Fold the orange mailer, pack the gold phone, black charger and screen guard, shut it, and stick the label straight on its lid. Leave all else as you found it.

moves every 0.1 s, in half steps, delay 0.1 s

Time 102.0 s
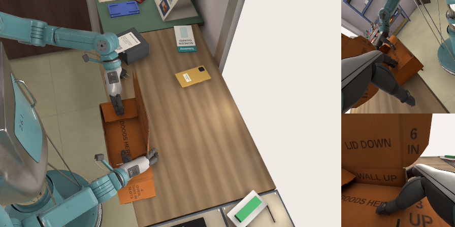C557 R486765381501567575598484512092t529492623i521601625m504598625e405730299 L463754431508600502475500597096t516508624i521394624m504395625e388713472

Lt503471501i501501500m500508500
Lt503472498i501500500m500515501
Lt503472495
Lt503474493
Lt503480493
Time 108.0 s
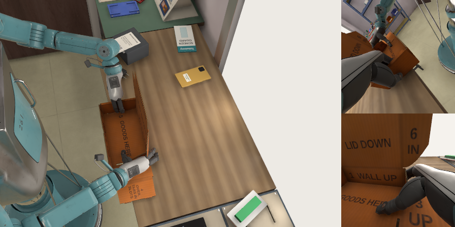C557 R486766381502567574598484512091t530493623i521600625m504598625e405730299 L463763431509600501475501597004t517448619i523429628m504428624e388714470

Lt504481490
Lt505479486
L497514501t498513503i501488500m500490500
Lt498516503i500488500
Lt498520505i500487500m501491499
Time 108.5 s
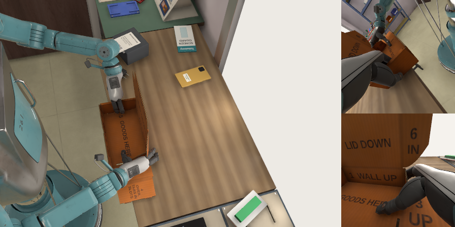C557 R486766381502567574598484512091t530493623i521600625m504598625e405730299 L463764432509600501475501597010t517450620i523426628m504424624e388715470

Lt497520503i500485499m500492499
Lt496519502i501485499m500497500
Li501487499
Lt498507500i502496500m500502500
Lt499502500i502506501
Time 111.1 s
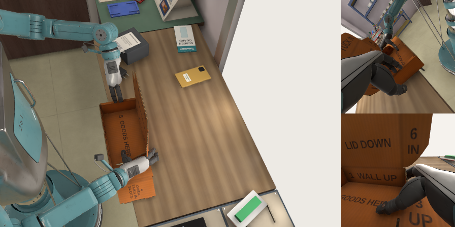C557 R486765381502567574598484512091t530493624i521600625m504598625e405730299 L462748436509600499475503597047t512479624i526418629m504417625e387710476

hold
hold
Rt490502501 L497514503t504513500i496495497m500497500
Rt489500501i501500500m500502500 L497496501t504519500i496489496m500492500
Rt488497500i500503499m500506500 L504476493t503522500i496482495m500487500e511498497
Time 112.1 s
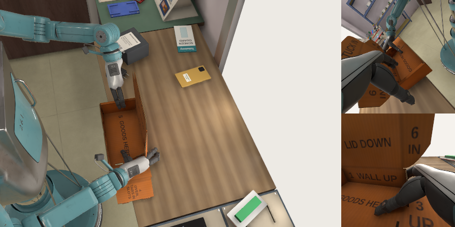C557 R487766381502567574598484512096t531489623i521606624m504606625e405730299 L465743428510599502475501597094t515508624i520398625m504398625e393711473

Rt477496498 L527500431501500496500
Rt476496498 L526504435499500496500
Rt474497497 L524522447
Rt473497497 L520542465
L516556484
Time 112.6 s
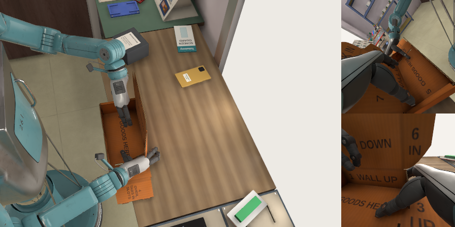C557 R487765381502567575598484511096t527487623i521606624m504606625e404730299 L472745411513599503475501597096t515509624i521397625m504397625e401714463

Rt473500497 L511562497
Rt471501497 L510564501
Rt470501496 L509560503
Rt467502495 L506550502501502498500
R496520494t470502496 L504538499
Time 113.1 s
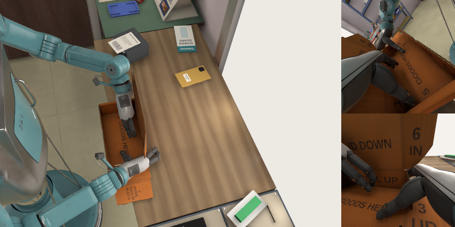C557 R487765381501566575598485511096t524486623i521606624m504606625e404730300 L476760410513599502475501597096t515509624i521397625m504397625e401717459

R494510494497498497500 L503530499500500500500
R494498494501500503500t473502496i500499500e499498483 L500526500
R501492490509498505500t474501496e521494461 L499524504
R513494479515496505500t478501496e540490442 Lm499499501
R521498450510498501500t486502498e540482423 Lt500497501m499501501
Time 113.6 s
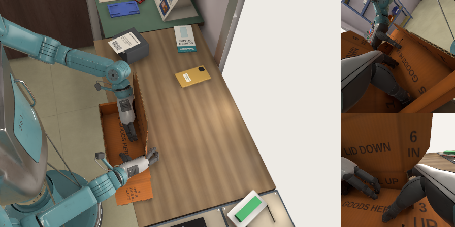C557 R485763381499564577599491509096t512487622i521605624m504606625e405730298 L476765409514599502476502597096t515511624i521398625m505398625e401718457

R521496423501498498500t492502499i500504499e531474411 Lt500493502i500503501m499502501
R509472416489492494500t496503500e514468414 Lt500492502i500504501
R495444425482488492500t502501501e500466424
R478424440478486489500t513500503e490468434 Lt500493502i500503501
R463422452476486490500t516499503 Lt501494502i500502501
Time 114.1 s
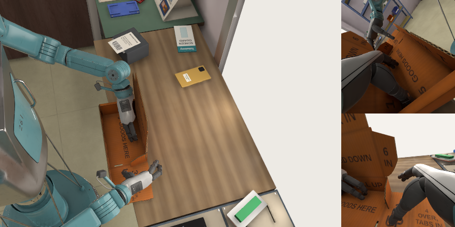C557 R488756364495564577599491514096t498489620i521604625m504606625e410723278 L476765409514599502475502597096t515510624i521398625m504398625e401718457

R435446466483490494500t513499502 Lm500501501
R411474477492494497500
R398494483
R397502487
R398512491
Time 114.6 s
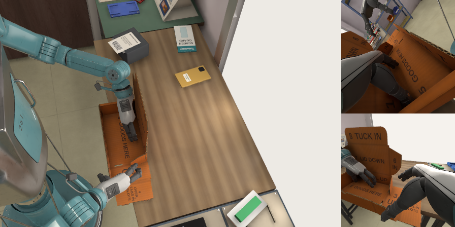C557 R469744354494573568597488522096t515488623i521605625m504606625e395715266 L476765409515599502476502597096t515510624i521399626m505398625e401718457

R403526493
R422550500
R445570507
R477576511
R498580512
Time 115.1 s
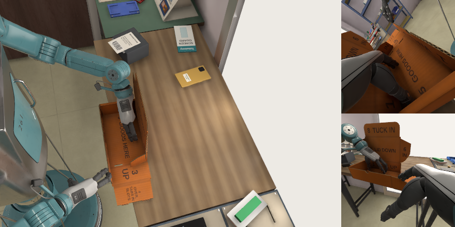C557 R447752353496573569597485522096t515488623i521605625m506611624e376706265 L476765409515599502475502597096t514510624i521399626m504399625e401718457

R517564512m493485505 Lt502495501
R527544509m488473510
R530530510m486465512 Lt502494502
R529526514m486462512 Lt502494502
R535510522m493475505 Lt502495502m500500501
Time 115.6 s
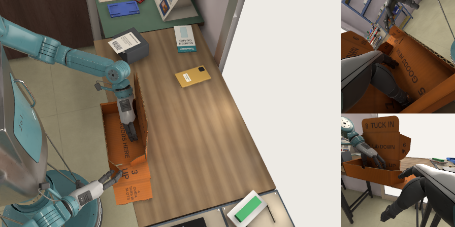C557 R451761355498572569596483521096t515487623i521605625m509620621e381711267 L477765409515599501475502597096t513511623i521399626m504399625e401718457

R535498526m500499500 Li501500500
R530498531i500503499m502509499 Lt502492502i500502500m500501500
R523500533m502510499 Lt502493502
R516500535i501503499
R508500539i501502499 L496522505m500501501
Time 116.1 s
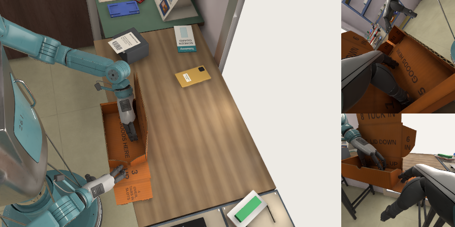C557 R458763362494573568597488522096t515488623i521605624m503604626e387718274 L477765409515599501475502597096t513511623i521400626m504399625e401718457

R499500540 Lt502494502m500500501
R494500538 Lt502495502i501500500
R486500535i501503499 Lt502496502i501499500
R481502532 Lt502492502i500501500
R476502528
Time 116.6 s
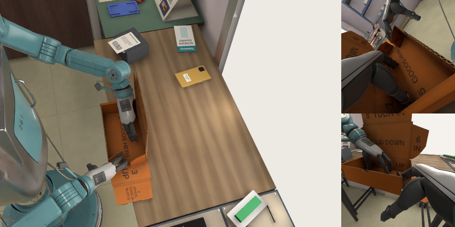C557 R458762372494573568597488522096t515488623i521604625m504606625e385722284 L477765409515599501475503597096t513511623i521400626m504399625e401718457

R473502523i501502499 Lt502494502
R480502515 Lt502496502i500502501
R492502504 Lt502497502i500501501
R517502487
R537502470 Lt502497501
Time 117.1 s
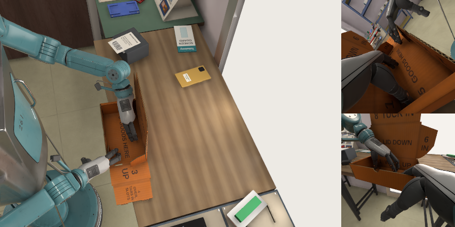C557 R452762376494573568597488522096t515488623i522605624m504606625e380722288 L476765409515599501475502597096t513510624i521398626m504398625e401718457

R540500456i500503499
R528500448502502501500i500502499 Li501500500m500500501
R513502437513508500500 Lt502497501i501499500
R501506427523514499500i499500500
R499506422527518501500 Lm500499500
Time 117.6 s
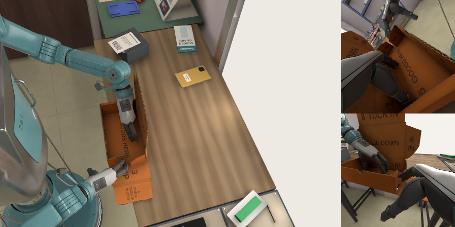C557 R459762364495571571597487520096t515488623i522606624m504606625e387719276 L477765409515599501475502597096t513511623i521399626m504399625e401718457

R499506422529518501500
R498506423530518499500
R498504423530520499500
R500502424530520499500
R500502430527516501500
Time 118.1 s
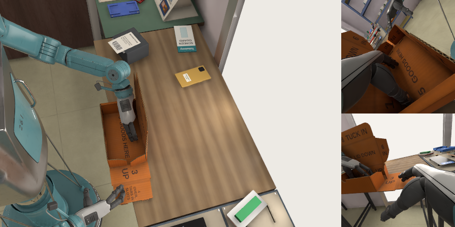C557 R459763344508550586599484499096t515488623i521606624m504606625e393706257 L477765409515599502475502597096t513511623i521398626m504399625e401718457

R500500456519510500500
hold
hold
hold
hold
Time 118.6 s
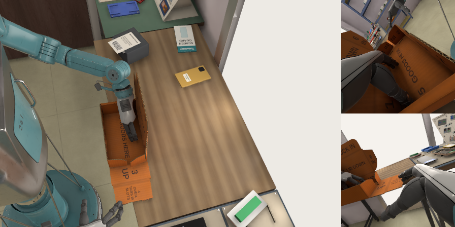C557 R458762334515537592598485489096t515488623i521606624m504606625e396702252 L477765409515599502475502597096t513510623i521398626m504398625e401718457

Lt502498501
R503502503
hold
R504500501 Lt502496501i500501500m500500501
Lt502494502i500503501m500501501
hold
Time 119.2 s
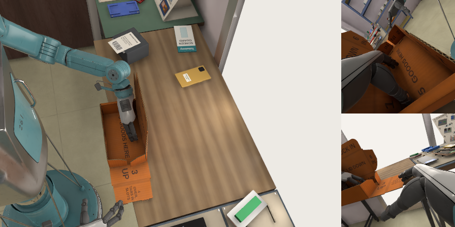C557 R459762335515537592598485490096t515488623i521606624m504606625e396702252 L477765409515599501475502597096t513511623i521398625m504399625e401718457

hold
R488526485500504500500
R480548472500506500500
R487560483
R501556503
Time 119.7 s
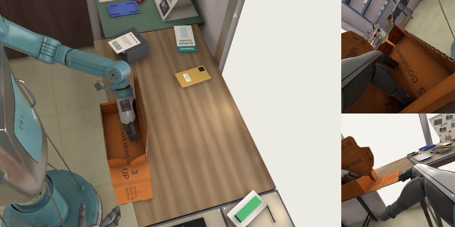C557 R456769331518537591598485487096t515488623i521606624m504606625e396703253 L477765409515599501475502597096t513510623i521399626m504399625e401718457

R505540523
R503522535
R497510541
R498500539
R499478527496502501500
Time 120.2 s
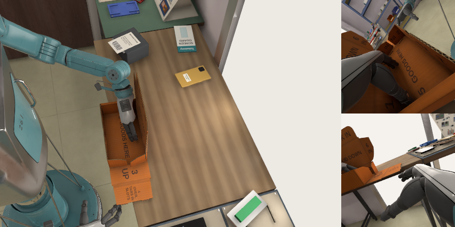C557 R456776339518537591598485487096t515488623i521606624m504606625e396711260 L477765409515599501475502597096t513510623i521399626m504399625e401718457

R501458511494502500500
R501448504492502497500
R502448507491502495500
R500450513488502492500i501500500
R500452519487502489500
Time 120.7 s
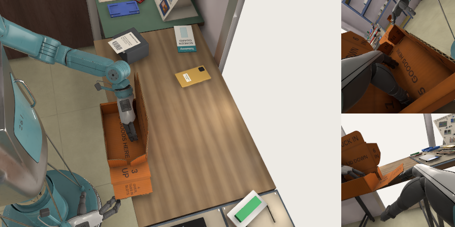C557 R456765342520543588597482486096t515488623i520606624m504606625e388707260 L477765409515599501475502597096t513510623i521399626m504399625e401718457

R502456526485502487500
R503458528485502482500
R503462530485500480500
R503468535485500480500
R505472537486498479500
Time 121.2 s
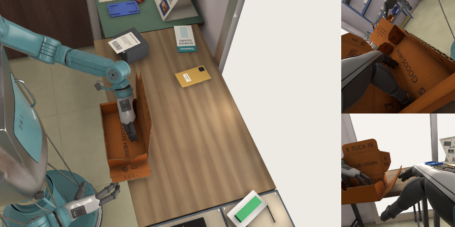C557 R456754348528551581593466489096t515488623i521605624m504606625e375707267 L477765409515599501475502597096t513510623i521399626m504399625e401718457

R503474541488496479500i501501500
R505480544488496479500
R504484546489496477500
R501488547490494478500
R500490551492492480500i503501500
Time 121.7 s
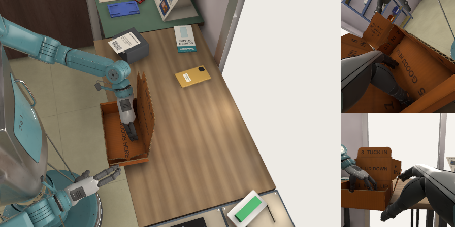C557 R457748358537554576585447496096t515488623i518605624m504606625e370711277 L477765409515599501475502597096t512510623i520400626m504399625e401718458

R501494555491490482500
R502498551489490484500i505502499
R501500534480488496500i505502500
R500502519472484508500
R501504515468482515500
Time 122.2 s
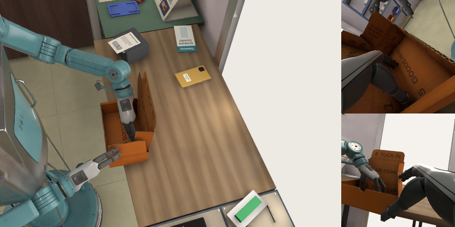C557 R457747369537559572579439509096t515488623i520606624m504606625e372716284 L477765409515599501475503597096t512511623i520400626m504399625e401718458

R504508514465482516500
R506508513465482516500
R507508511465480516500i502498501
R508510507463480515500i501498501e544526508
R513510506465480511500i500497501e566528492
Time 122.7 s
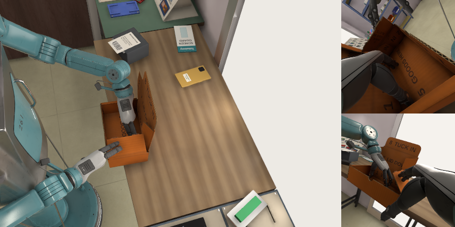C557 R457749371519581555581456538096t515488623i524608624m504606625e372719289 L477765409515599501475503597096t512511623i520400626m504399625e401718458

R516508503466478508500i499498501
R519506500469474504500i498499500
R520508498472472501500i497500500
R520508498475470500500
R519510500477468499500
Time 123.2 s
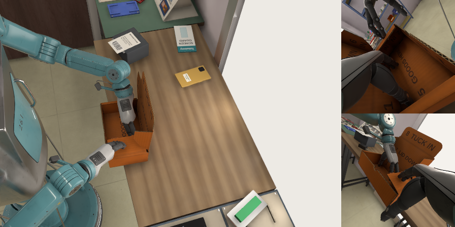C557 R461751370506594533571473565096t515488623i522606624m504606625e391725287 L477765409515599501475503597096t512511623i520400626m504399625e401718458

R521512501478466495500
R521510501481466494500
R522510499483466494500
R522508497487466496500
R523506495489464494500m500501500
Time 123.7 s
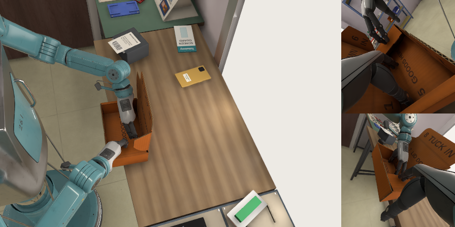C557 R466753370504598517546483587096t515488623i521605624m504606625e413725282 L477765409515599501475503597096t512511623i520400626m504399625e401718457

R524504497489462494500
R524506497489462496500
R523506499491464497500m500499500
R523504499491464495500
R523504501489462494500m500499501
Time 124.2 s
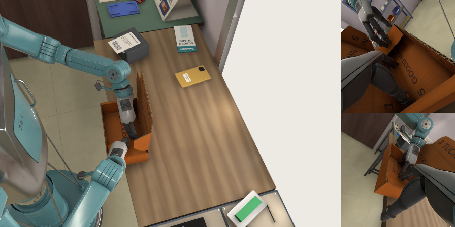C557 R471754368505599509513490599096t515488623i521605624m504607625e431720279 L477765409515599501475503597096t512511623i520400626m504399625e401718457

R524504504489462494500m500499501
R524504504489464496500
R522504505491466497500
R516504503494478498500m500499500
hold
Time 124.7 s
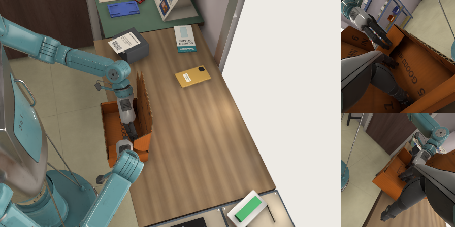C557 R477754369508600503479499598096t515488623i521606624m504607626e445715284 L477765409515599501475503597096t512511623i520400626m504399625e401718457

R502502501498500499500m499499500
R502502501
Rt502510502i500501500m500501500
Rt503516503
Rt504528504
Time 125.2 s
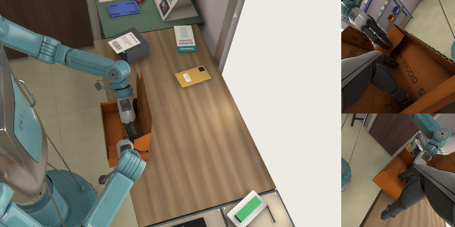C557 R477754369508600503478499597096t516493624i521607624m504607625e446715284 L477765409515599501475503597096t512511623i520400626m504399625e401718458

Rt503527502
Rt503528499m500489500
Rt503528496i501501500m500487501
Rt503527494m500489501
Rt503523493m500492501
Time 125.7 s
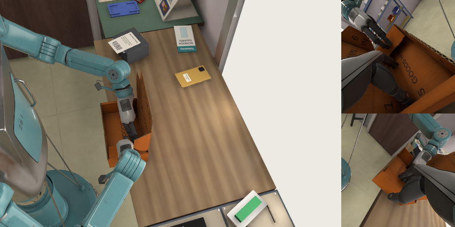C557 R477754369508600503478499598055t521534625i522607624m504602625e446715284 L477765409515599501475503597096t512511623i520400626m504399625e401718458

Rt502516495
Rt501509497
Rt501510496
Rt499510495
Rt498509495
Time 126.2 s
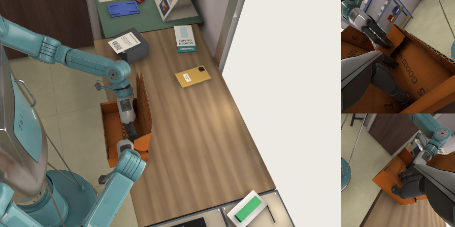C557 R477754369508600502478499598038t523551620i522607624m504600626e446715284 L477765409515599501475503597096t512511623i520400626m504399625e401718457

Rt497508496
Rt496508496
R503508503t496508496
R503518503
R503524503
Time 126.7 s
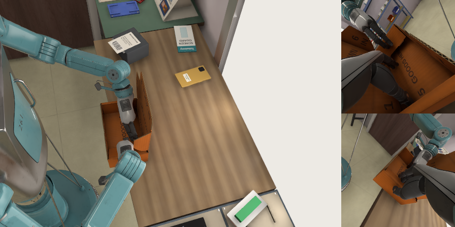C557 R477755369508600502478499598036t519552619i522607624m504599626e446715284 L477765409515599501475503597096t512511623i520400626m504399625e401718458

R503528503500502500500
R503530505
R501528504
hold
R501502504
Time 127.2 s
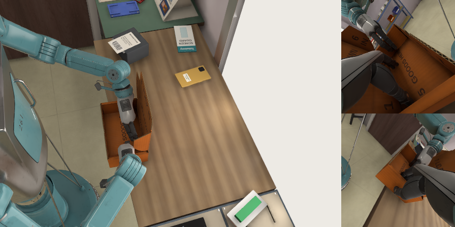C557 R478760368508600503479499598034t517553619i522607624m504597626e444716284 L477765409515599501475503597096t512511623i520400626m504399625e401718458

R501496504 Lt503493502
Rt501502499
Rt501504497
Rt501503498 Lt503494502i501501500
Rt502504497 Lt503495502
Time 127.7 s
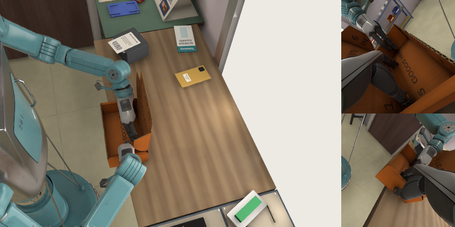C557 R478760369508600502479499598036t517552619i522607624m504598626e444716285 L477765409515599501475502597096t512511623i520400626m504399625e401718458

Rt502508495i499496501m500493499 Lt503496502i501500500m500499501
Rt503512494i500493502m500485499 Lt503494502i501500500m500500501
Rt504516492i500485504 Lt503492502i501501500
Rt504517491i503485503m500489500
Ri502485502m500496500 Lt503493502
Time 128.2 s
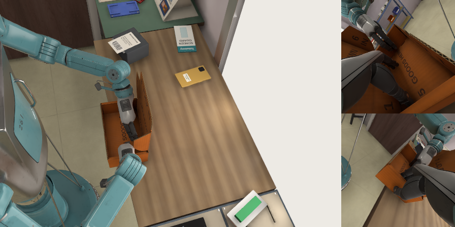C557 R478760368508600502479500598024t518554618i522597627m504589625e445716285 L477765409515599501475503597096t512511623i520401626m504400625e400718457

Rt503515491i501485501m500496500
Ri500485501 Lt504494502i501498500
Ri500485500 Lt504495502m500498500
Ri500485500 Li501497499
Rm500497500 Lt504496501
Lt504495502i501499500
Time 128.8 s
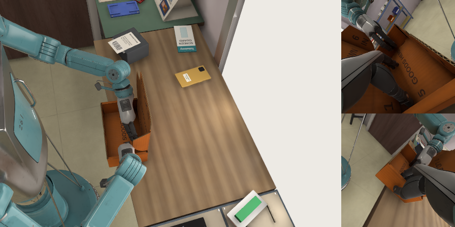C557 R478760369508600503479499598019t519554619i525588628m504588626e445716285 L477765409515599501476503597095t512510623i520401626m504400625e401718458

Lm500499501
hold
R499498502 Lt503497501i501499499
R499490502e498504506 Lm500498500
R499482504 Lt503495502m500499501
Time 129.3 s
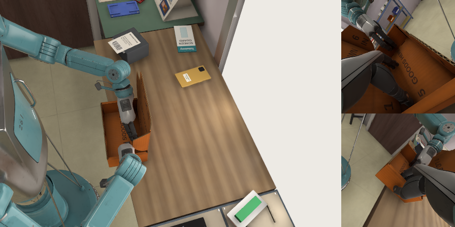C557 R478760368508600502479499598019t519554619i525588628m504588626e444716284 L477765409515599501476503597095t512510623i521401626m504400625e401718458

R501482504 Lt504496501m500498500
Rm500495499
Ri499489500
Rm500495499 Lt503497501
Rm500494499
R501490503i499490500 Lt503498501i501497499
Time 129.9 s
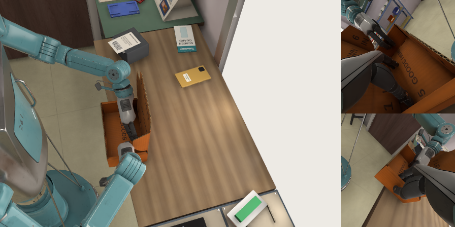C557 R478758368508600502479500598016t519554619i525585628m504585625e444716285 L477765409515599501476503597094t512510623i521401626m504400625e401718458

R501488503t502516490i499489500m500495500
hold
R501492504
hold
hold
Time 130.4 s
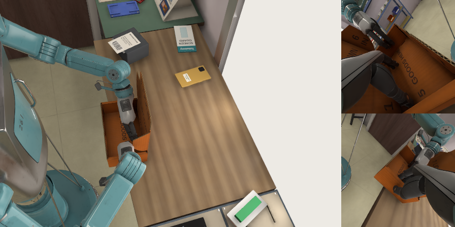C557 R478757369508600502479500598015t519553619i525584628m504583625e445716285 L477765409515599501475503597096t512511623i521401626m504400625e401718458

R501502503
R501510503
R501516503
R501522503
R501522503
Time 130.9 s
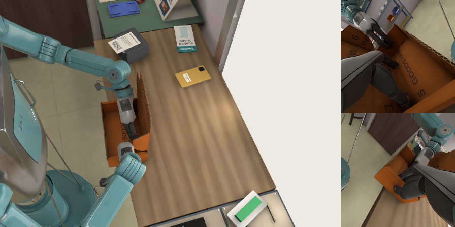C557 R478758369508600504479498598015t520554619i525584628m504583625e444716285 L477765409515599501475502597096t512511623i520401626m504400625e401718457

hold
hold
R501512503
R501504503
R501498503
R501492503
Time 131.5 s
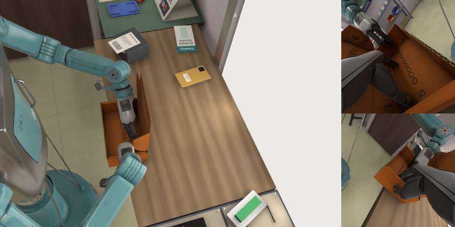C557 R478758369508600504479498598015t520554619i525584628m504583625e444716285 L477765409515599501475503597096t511511623i520401626m504400625e401718457

R501492503
hold
hold
Rt501515488i496493499m500490500
Rt501516488i496492499
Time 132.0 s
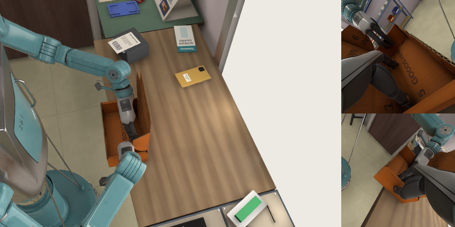C557 R478757369508600502479499598015t520554619i525584628m504583625e445716285 L477765409515599501475502597096t512511623i521401626m504400625e401718458

hold
Ri499493500m500492500
Ri499494500
hold
Ri498494499
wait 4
Rt500499500i500510500m500513500
Rt500499500i500514499m500515501
Rt500501500i499515498m500515500
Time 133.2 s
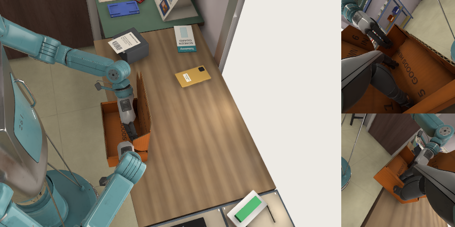C557 R478757369508600503479499598016t519553618i520584627m504583627e445716285 L477765409515599501475502597096t512511623i521401626m504400625e401718458

Rt500502499i499515496m500515498
Ri500510498m501509498
Ri501498501m501501499
Ri501491502m500490500
Ri500489502
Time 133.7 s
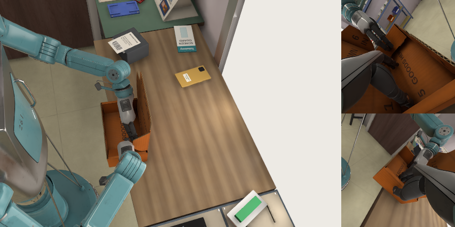C557 R478757369508600503479499598038t519551619i520604624m505604626e445716285 L477765409515599501475502597096t512511623i521401626m504400625e401718457

Ri500485502m500494500
Ri500487502
hold
hold
hold
